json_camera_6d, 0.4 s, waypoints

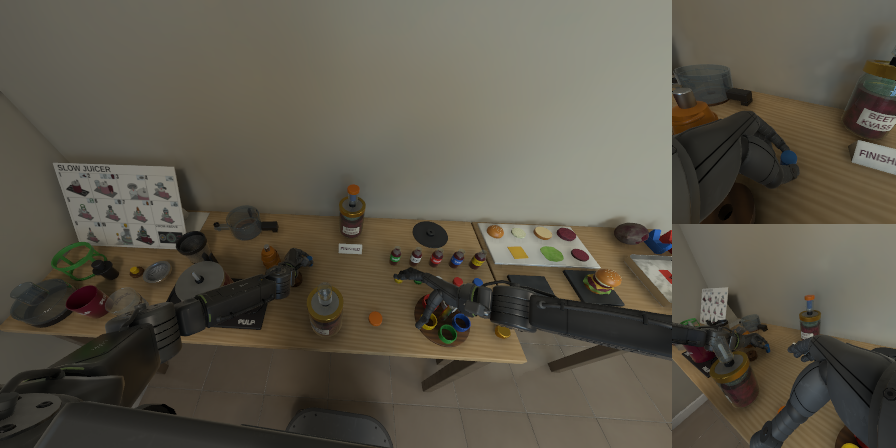R 162 174 564, -73 56 39, -21 -73 65, 81, tips 13 -21 98, 18 99 100, 4 100 99, -11 100 97, -24 97 79. L -94 119 843, 60 19 78, 53 63 -56, 8, tips 13 -24 104, 13 -53 105, 5 -37 60, -8 -34 53, -17 -33 48. Camera 748, 0 -66 -75
{"right": {"position": [0.162, 0.174, 0.564], "rotation": [-0.650, -0.389, -0.653, -0.211, -0.733, 0.646], "gripper": 0.081, "thumb": [0.013, -0.021, 0.098], "index": [0.018, 0.099, 0.100], "middle": [0.004, 0.100, 0.099], "ring": [-0.011, 0.100, 0.097], "little": [-0.024, 0.097, 0.079]}, "left": {"position": [-0.094, 0.119, 0.843], "rotation": [0.600, -0.751, -0.275, 0.533, 0.632, -0.562], "gripper": 0.008, "thumb": [0.013, -0.024, 0.104], "index": [0.013, -0.053, 0.105], "middle": [0.005, -0.037, 0.060], "ring": [-0.008, -0.034, 0.053], "little": [-0.017, -0.033, 0.048]}}

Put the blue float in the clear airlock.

{"right": {"position": [0.162, 0.174, 0.564], "rotation": [-0.650, -0.389, -0.653, -0.211, -0.733, 0.646], "gripper": 0.081, "thumb": [0.012, -0.021, 0.098], "index": [0.018, 0.102, 0.097], "middle": [0.004, 0.100, 0.099], "ring": [-0.011, 0.100, 0.097], "little": [-0.024, 0.097, 0.079]}, "left": {"position": [-0.094, 0.102, 0.821], "rotation": [0.619, -0.727, -0.298, 0.491, 0.654, -0.575], "gripper": 0.000, "thumb": [0.014, -0.029, 0.103], "index": [0.014, -0.049, 0.104], "middle": [0.005, -0.037, 0.056], "ring": [-0.008, -0.034, 0.050], "little": [-0.017, -0.033, 0.045]}}
